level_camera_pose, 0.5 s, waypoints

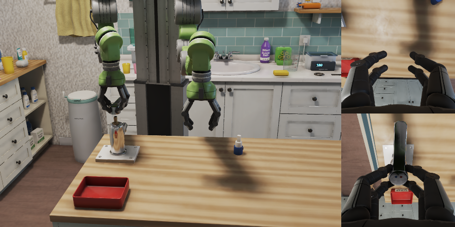R -217 435 1198, 0 100 0, 100 0 -10, 22, tips 21 -17 145, 18 20 145, -18 13 144, -18 -13 144. L 91 435 1035, 0 100 0, 99 0 -10, 49, tips 18 33 147, 18 -33 147, -18 -33 147, -18 33 147. Base. Camera 633, -1 36 93, 100 2 0
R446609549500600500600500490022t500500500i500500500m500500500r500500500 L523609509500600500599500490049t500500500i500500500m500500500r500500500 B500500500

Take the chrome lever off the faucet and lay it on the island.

R446608550500600500600500490006t497531482i502452467m502463475r502536476 L523609509500600500599500490050i500499500m500499500r500501500
